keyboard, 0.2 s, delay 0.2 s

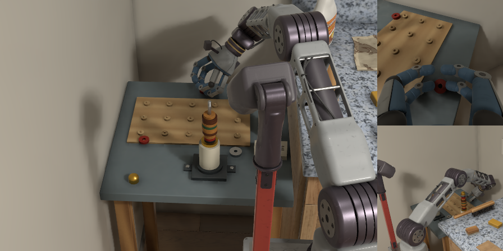R 3 1104 1507, -66 71 -24, -35 -1 94, 9, tips 18 -16 128, 18 9 128, -18 18 131, -18 -18 131. Camera 1118, -1 64 77, 100 2 0

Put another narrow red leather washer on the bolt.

> r21 s19 q3 x1
